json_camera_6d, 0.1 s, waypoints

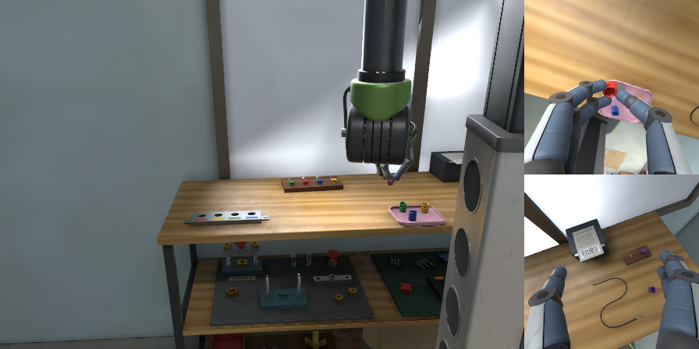R 685 -125 1140, 21 43 88, 96 6 -26, 126, tips 0 -75 146, 12 74 147, -12 74 147. L 358 3 1106, 0 89 45, 97 -11 22, 8, tips 0 14 146, 12 -16 147, -12 -7 145. Base. Camera 494, -3 -94 -34
{"right": {"position": [0.685, -0.125, 1.140], "rotation": [0.168, -0.902, 0.396, 0.963, 0.064, -0.262], "gripper": 0.126, "thumb": [0.000, -0.075, 0.146], "index": [0.012, 0.074, 0.147], "middle": [-0.012, 0.074, 0.147]}, "left": {"position": [0.358, 0.003, 1.106], "rotation": [-0.251, -0.440, 0.862, 0.968, -0.111, 0.225], "gripper": 0.008, "thumb": [0.000, 0.014, 0.146], "index": [0.012, -0.016, 0.147], "middle": [-0.012, -0.007, 0.145]}, "base": [0.000, 0.000, 0.000]}

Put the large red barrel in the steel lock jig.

{"right": {"position": [0.685, -0.124, 1.141], "rotation": [0.168, -0.902, 0.396, 0.963, 0.064, -0.263], "gripper": 0.126, "thumb": [0.000, -0.075, 0.146], "index": [0.012, 0.074, 0.147], "middle": [-0.012, 0.074, 0.147]}, "left": {"position": [0.205, -0.014, 1.167], "rotation": [-0.160, -0.597, 0.786, 0.984, -0.034, 0.175], "gripper": 0.000, "thumb": [0.000, 0.011, 0.145], "index": [0.012, -0.013, 0.146], "middle": [-0.012, -0.006, 0.146]}, "base": [0.000, 0.000, 0.000]}
